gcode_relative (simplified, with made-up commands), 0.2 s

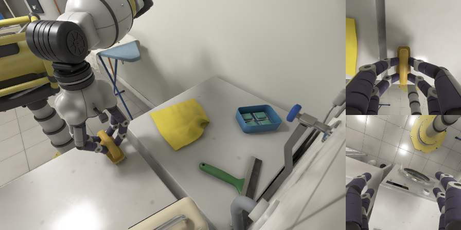R 567 -163 964, 0 0 -100, -48 88 0, 202, tips 30 -117 235, 29 116 235, -29 116 235, -29 -116 235. L 739 285 927, 0 0 -100, 15 -99 0, 20, tips 29 24 234, 29 -22 234, -29 -22 234, -29 23 234. Camera 1188 292 1396, -62 37 -69, 54 84 -4

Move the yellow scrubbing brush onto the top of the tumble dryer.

T2 G91 G1 X0.0 Y0.1 Z0.0 A0.0 B0.0 C0.0 S25.6
T2 M100 (thumb) 0.0 5.6 0.3
T2 M100 (index) 0.0 -5.8 0.3
T2 M100 (middle) 0.0 -5.8 0.3
T2 M100 (ring) 0.0 5.6 0.3
